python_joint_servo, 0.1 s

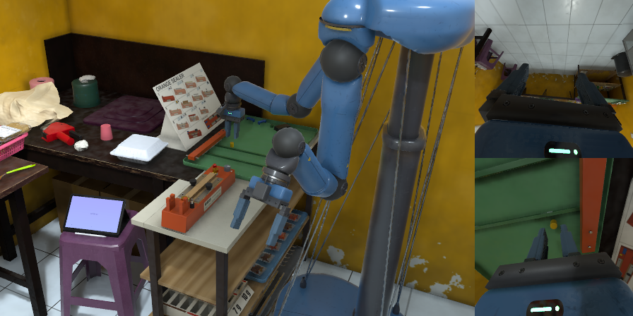R joints 23 23 76 0 -99 78, 533 -410 62, 0 0 -100, 98 -19 0, 28. L joints 66 -7 145 0 -104 0, 228 544 258, 23 52 -82, -91 41 0, 94. Torso joints 681. Base. Camera 35 1485 932, 22 -87 -45, -97 -25 2
right.servo_j([0.409, 0.394, 1.329, 0.006, -1.721, 1.356])
right.gripper.move(0.028)
left.servo_j([1.149, -0.117, 2.531, 0.002, -1.813, 0.003])
left.gripper.move(0.094)
torso.move(0.681)
base.move(0.000, 0.000, 0.000)

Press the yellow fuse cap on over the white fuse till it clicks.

right.servo_j([0.408, 0.393, 1.324, 0.006, -1.714, 1.357])
